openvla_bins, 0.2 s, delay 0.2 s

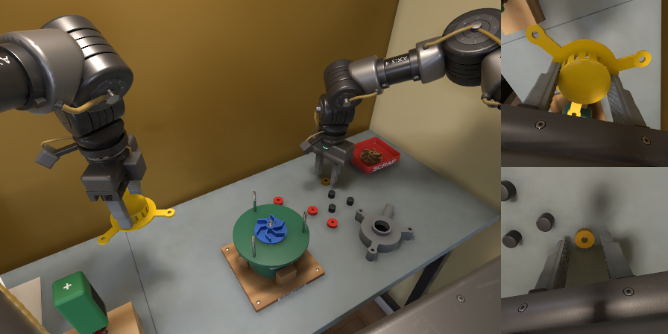R 209 22 885, 4 76 65, -71 -43 55, 38. L -211 72 568, 4 76 65, 3 -65 76, 55. Camera 1432, -4 -76 -65

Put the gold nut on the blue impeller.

128 130 129 128 128 128 88 128 128 128 128 128 128 105
